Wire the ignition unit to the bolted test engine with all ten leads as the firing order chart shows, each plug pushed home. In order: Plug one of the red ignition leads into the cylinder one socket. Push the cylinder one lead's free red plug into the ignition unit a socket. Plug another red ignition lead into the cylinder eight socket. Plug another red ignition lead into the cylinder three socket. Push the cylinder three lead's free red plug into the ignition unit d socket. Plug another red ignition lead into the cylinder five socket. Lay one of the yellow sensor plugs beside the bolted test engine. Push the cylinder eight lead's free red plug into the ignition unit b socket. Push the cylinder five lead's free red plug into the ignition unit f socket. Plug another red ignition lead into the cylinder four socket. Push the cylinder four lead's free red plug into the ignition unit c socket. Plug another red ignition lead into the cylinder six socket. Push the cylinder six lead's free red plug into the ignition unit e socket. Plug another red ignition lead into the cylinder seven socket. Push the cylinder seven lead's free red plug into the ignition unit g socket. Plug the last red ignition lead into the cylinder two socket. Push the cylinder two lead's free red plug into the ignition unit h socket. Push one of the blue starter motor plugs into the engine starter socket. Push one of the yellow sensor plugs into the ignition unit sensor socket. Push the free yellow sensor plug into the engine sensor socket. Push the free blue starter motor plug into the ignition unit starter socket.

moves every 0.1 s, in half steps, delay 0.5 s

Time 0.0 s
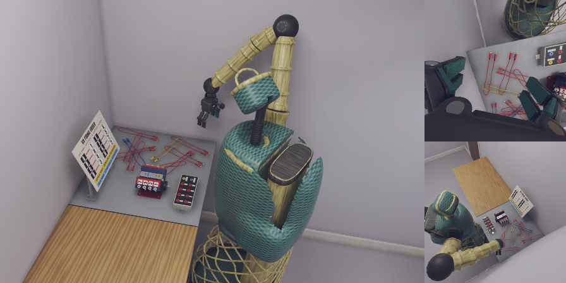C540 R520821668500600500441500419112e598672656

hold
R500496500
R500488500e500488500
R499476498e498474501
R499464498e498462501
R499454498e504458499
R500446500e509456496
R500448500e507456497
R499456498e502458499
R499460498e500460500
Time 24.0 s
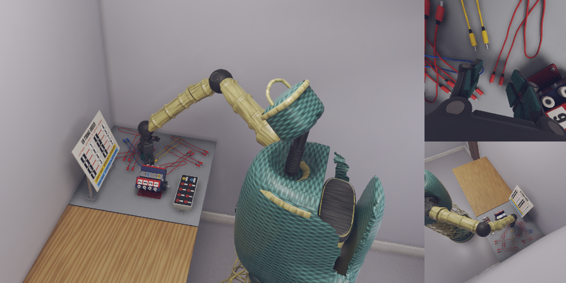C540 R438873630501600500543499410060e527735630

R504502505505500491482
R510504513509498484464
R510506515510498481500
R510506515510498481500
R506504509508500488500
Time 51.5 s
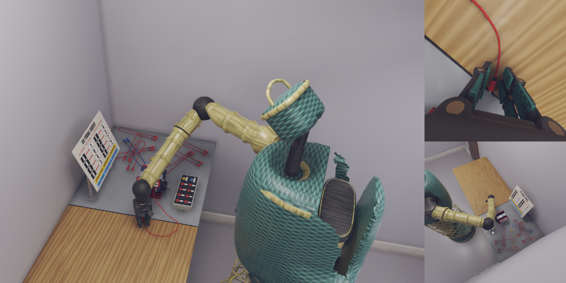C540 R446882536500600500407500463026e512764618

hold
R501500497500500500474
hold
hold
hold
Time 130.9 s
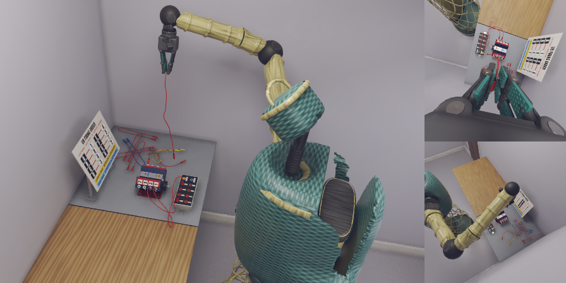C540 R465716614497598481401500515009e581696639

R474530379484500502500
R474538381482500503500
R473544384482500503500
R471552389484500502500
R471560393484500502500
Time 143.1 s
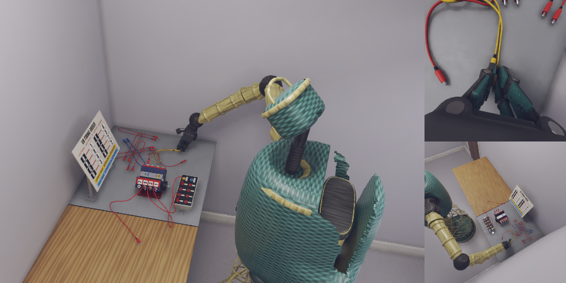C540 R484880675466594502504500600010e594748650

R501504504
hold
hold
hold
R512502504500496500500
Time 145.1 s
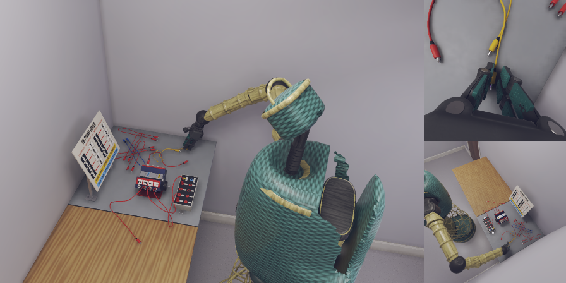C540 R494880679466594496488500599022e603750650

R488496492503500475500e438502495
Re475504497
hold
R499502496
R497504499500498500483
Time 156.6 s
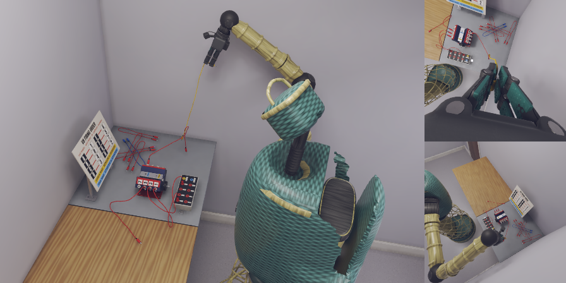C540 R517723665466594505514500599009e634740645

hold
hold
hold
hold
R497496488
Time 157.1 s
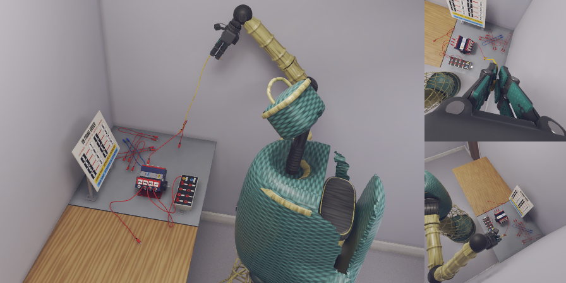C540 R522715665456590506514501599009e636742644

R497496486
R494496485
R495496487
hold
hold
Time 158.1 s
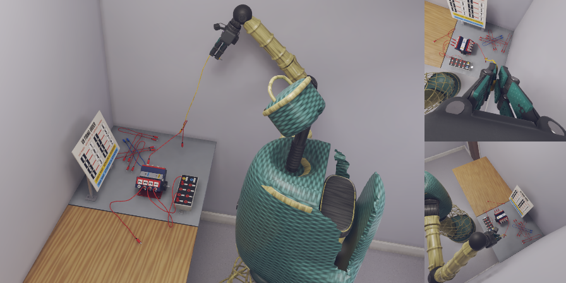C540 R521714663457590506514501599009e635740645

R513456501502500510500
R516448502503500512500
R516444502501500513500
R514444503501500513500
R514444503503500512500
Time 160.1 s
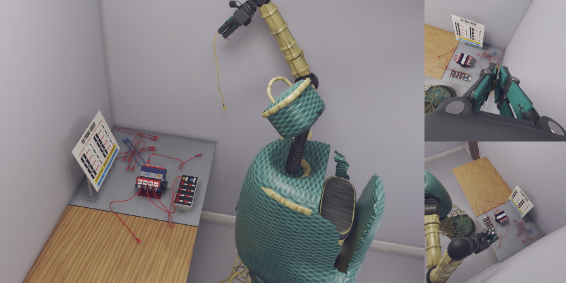C540 R529687665439579508514501599009e635736644

hold
hold
hold
hold
hold
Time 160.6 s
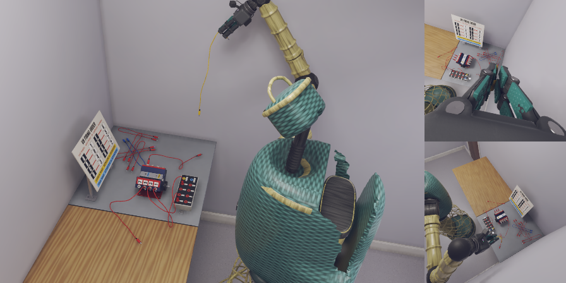C540 R529687666439579508514501599009e635736644

hold
hold
hold
hold
hold
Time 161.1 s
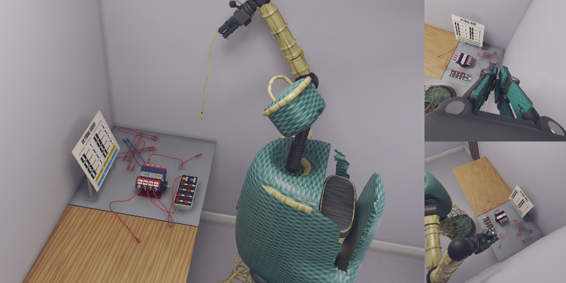C540 R529687665439579508514501599009e635735644

hold
hold
hold
hold
hold
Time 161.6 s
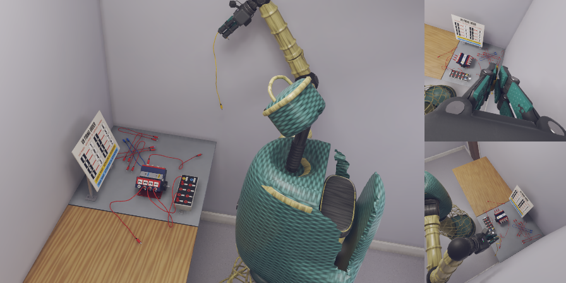C540 R529687665439579508514501599009e635735644

hold
hold
hold
R492506497502498499500
R483510496505496496500
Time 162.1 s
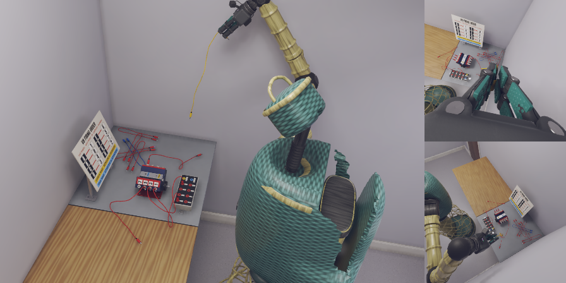C540 R529687665439579508514501599009e635735644

R468518495508490493500
R455524494510486492500
R441532491513480489500
R426540488516476485500
R410544484517470484500
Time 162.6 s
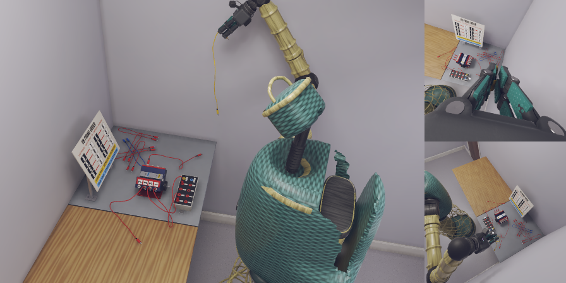C540 R528687665439579508513500599009e634735644

R396550481519466482500
R385550477520464481500e443452503
R381548472520462479500e430448502
R379546466518460480500
R379540460516458481500
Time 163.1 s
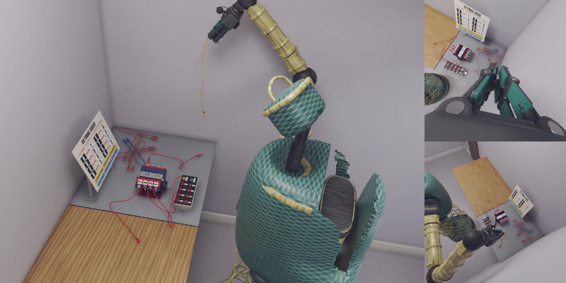C540 R513696664447585507494488599009e628726645

R379538455514458481500
R378534452512458482500
R379536449512458482500
R382540448510458483500
R390544445508458482500
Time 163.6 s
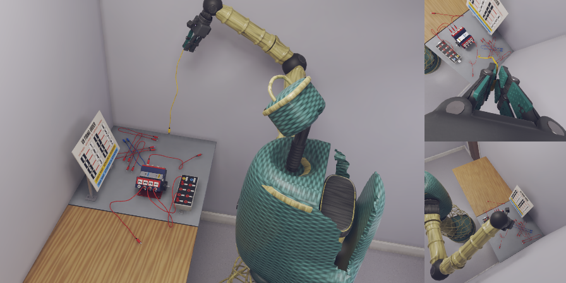C540 R482709658463593505457478588009e607707644

R396550444506460483500
R404556443504460483500
R413564442503462486500
R421568430501464487500
R427570415502468488500
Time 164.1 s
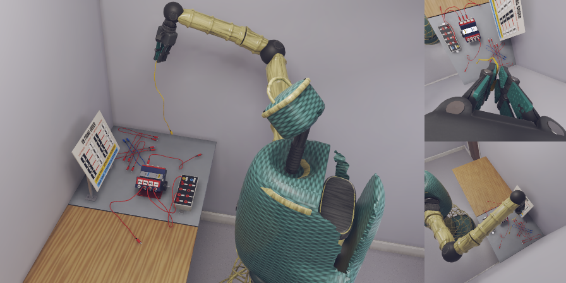C540 R450719644479598503423481561009e575693637

R436574405503474490500e421522473
R446580407501480491500
R457586414498484494500
R468590418499490496500
R478594416499494498500
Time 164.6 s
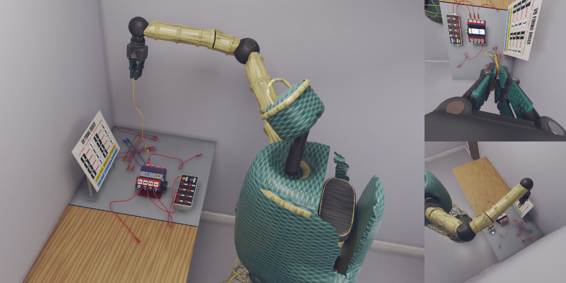C540 R426735627494600501405494530009e547693628

R480594411
R484596410
R487596413
R488598416
R488600416
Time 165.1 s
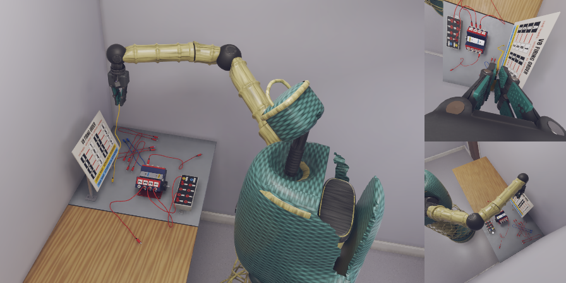C540 R413758603500600501401500515009e531700623

R489600418
R491602422
R492606430
R493608440
R499610453
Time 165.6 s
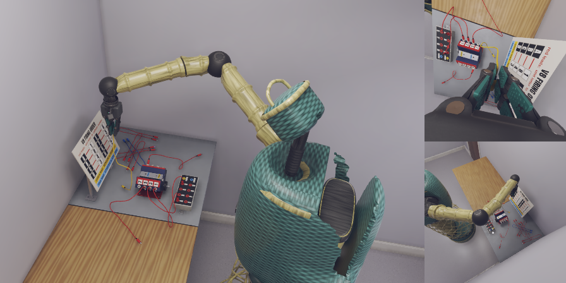C540 R409785580500600501401500514009e520707618

R503610469
R507606486498500501500
R509602507
R514598525
R517592536
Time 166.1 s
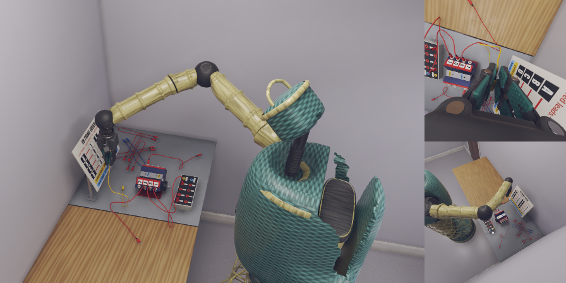C540 R407814561500600501401500514009e508719612

R518582546
R520576555
R519570559
R520566561
R517558560
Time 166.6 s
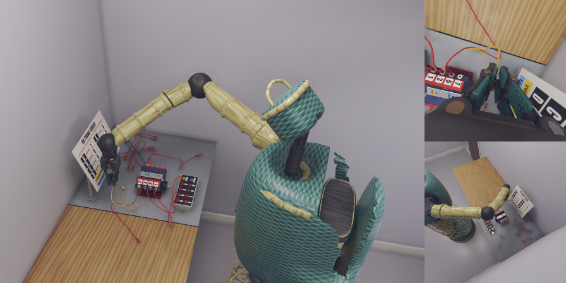C540 R409842562501600500401500514009e505732612

R517552558
R515544554
R514540551
R511532545
R507524540
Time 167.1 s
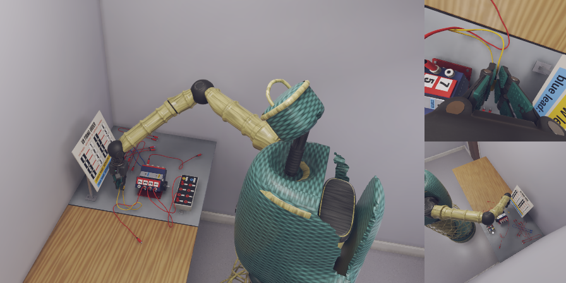C540 R414861577500600500401500514009e510743618

R506518532
R507516523
R505510517
R503506512
R501508508
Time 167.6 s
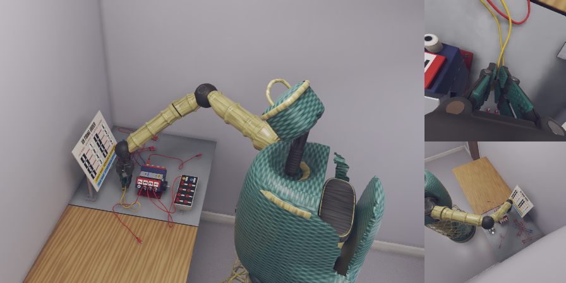C540 R418872591500600500401500514009e514749621

R500514506
R500520506
R502522506
R502520506
R500516506
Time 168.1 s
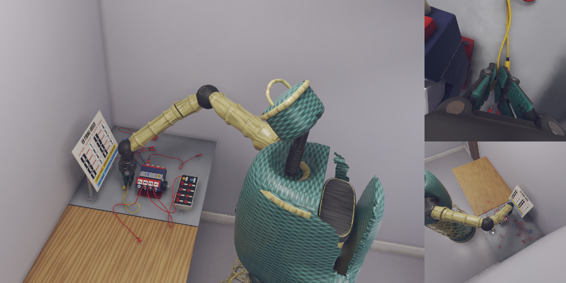C540 R419876596500600500401500514009e515751622

R500508504
hold
hold
hold
hold
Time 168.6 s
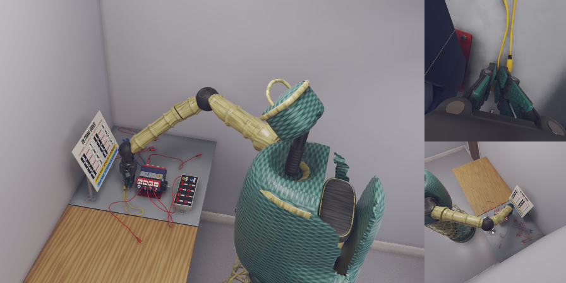C540 R419881598500600500401500514009e515754622

hold
R503500501
hold
hold
hold
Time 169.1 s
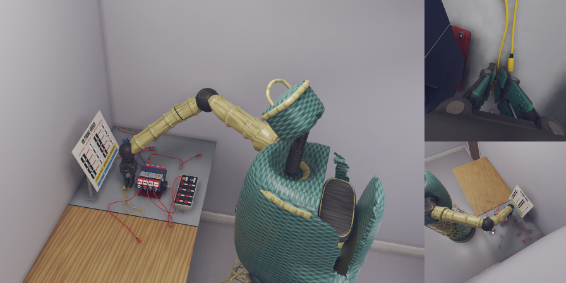C540 R419882599500600500401500514009e515754622

hold
hold
hold
hold
hold
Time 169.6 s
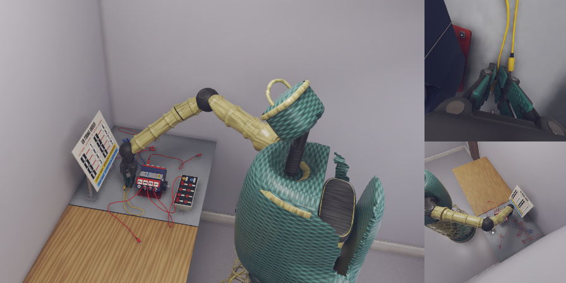C540 R419882599500600500401500514009e515754622

hold
hold
hold
hold
hold
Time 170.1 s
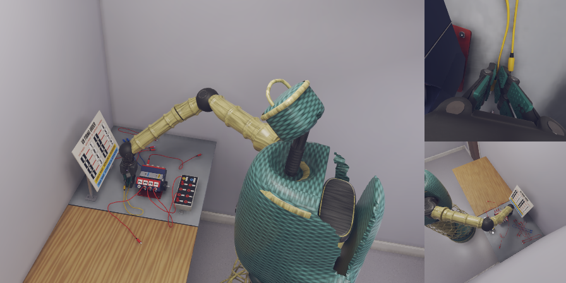C540 R419882599500600500401500514009e515754622

hold
hold
hold
hold
R500498500500500500510
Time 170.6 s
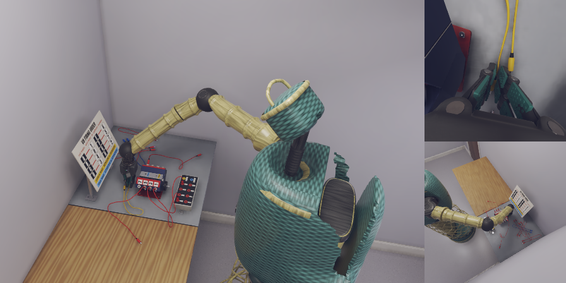C540 R419882599500600500401500514009e515754622

R500498500500500500508
hold
hold
hold
hold
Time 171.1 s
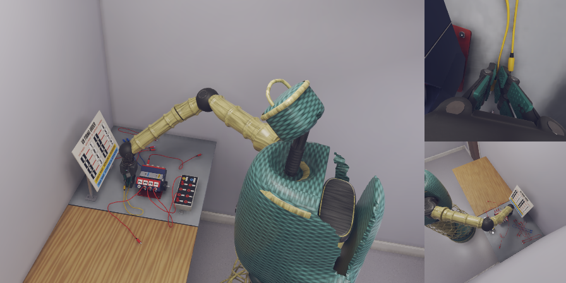C540 R419882599500600500401500514009e515754622

R502492499
R502480499
R500464500
R499450503
R498442518500502500500
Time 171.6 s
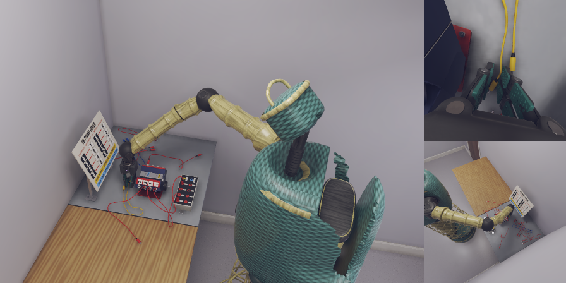C540 R419882599500600500401500514017e515754622

R498442538500504500500
R496450566500508500500
R496462592500512500500
R493468613500514500500
R492472621500514500500
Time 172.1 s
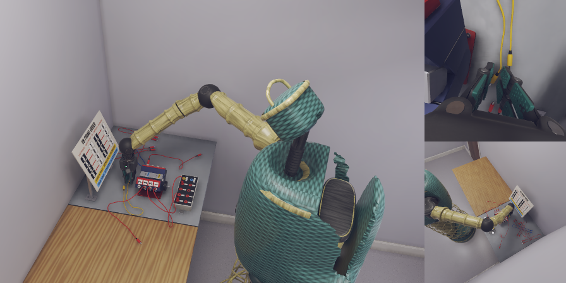C540 R419872601500600500401500515017e518748624

R497474624502514499500
R504476623502514499503
R520480615500518500500
R542484606501520502507
R569490593503522501500
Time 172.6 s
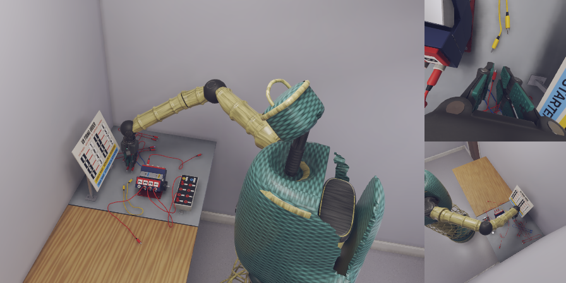C540 R418861626500600500403500525017e524746629

R590494585502526499508
R602498578500528500500
R605498575500526500507
R607500569500526500500
R606500561500526500506
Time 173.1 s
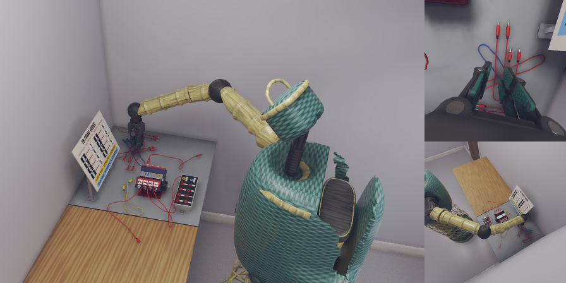C540 R427857656500600500409500541026e534747634

R611506540500524500500
R613512513500520500505
R615518487499518498500
R620522465499516498505
R620524455500514500500
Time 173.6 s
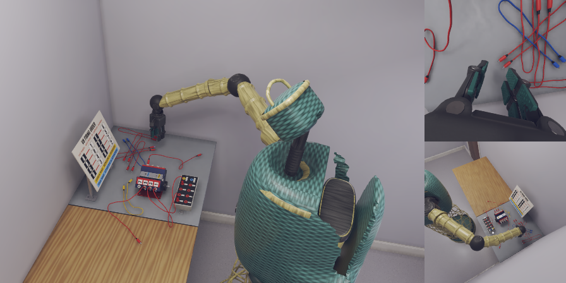C540 R455857675499600500422499562046e558744645

R617526454500514500504e615514508
R607532455499514498500
R590536462497512499500
R564540472497508499500
R542542481
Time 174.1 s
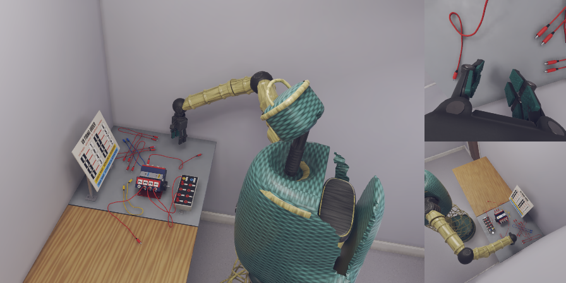C540 R486862672499600501433499574055e588742650

R520534490499502498500
R507524495
R499512496500500500500
R499502496
hold
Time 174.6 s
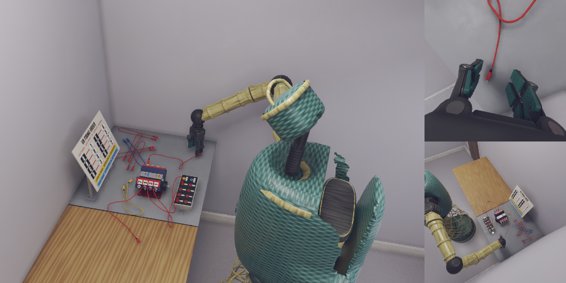C540 R507872663499600500440499580059e606746650

hold
hold
hold
hold
hold
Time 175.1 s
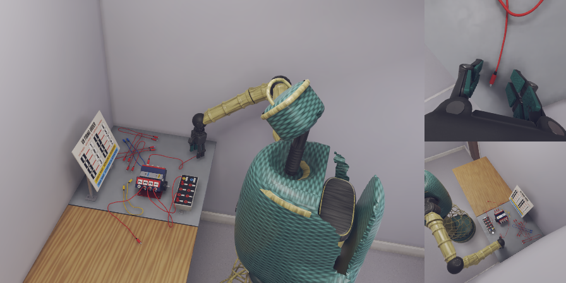C540 R508876663500600500441500580059e605747650

hold
R498506501500504500467
R498512501500506500500
R497514499500508500500
R497512499500508500500
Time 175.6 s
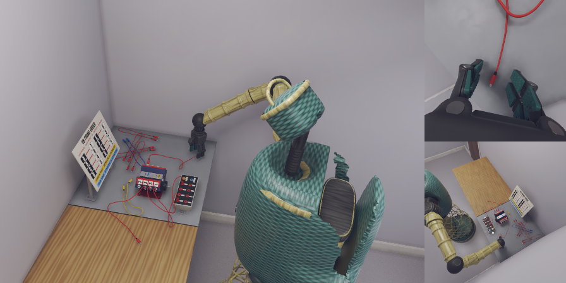C540 R508876663500600500441500580059e605747650

R497514499
R499518496
R499518496
R499514498
hold
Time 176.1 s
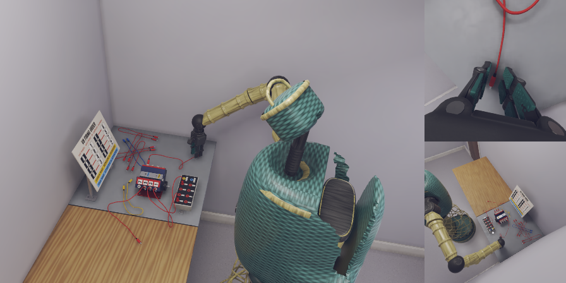C540 R508879663500600500445500583026e603747650

hold
R500506500500500500474
hold
hold
R500504500
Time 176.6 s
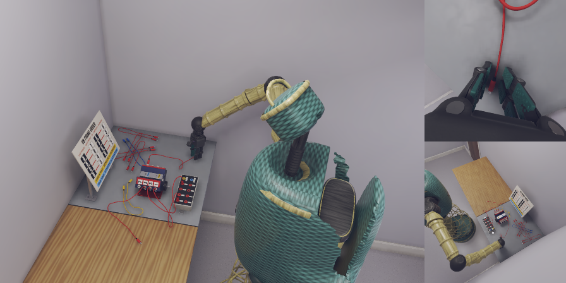C540 R507882663500600500445500584026e600748650

hold
hold
R500496500
R500486500
R497466497501502504500
R491444488506504509500
